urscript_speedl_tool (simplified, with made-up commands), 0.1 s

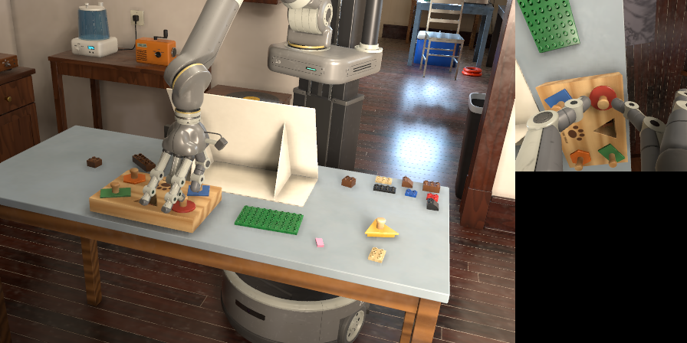R -143 584 1180, 0 100 0, -49 -1 -87, 36, tips 0 -31 175, 30 122 159, 0 29 178, -30 124 157. Camera 677, 2 41 91, 100 -5 0

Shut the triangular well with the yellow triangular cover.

speedl(in_tool([0.173, -0.087, -0.028, 0.00, 0.00, 0.00]), a=5)
rq_move(197)
set_thumb([0.000, 0.000, 0.000])
set_index([0.000, 0.000, 0.000])
set_middle([0.000, 0.000, 0.000])
set_ring([0.000, 0.000, 0.000])
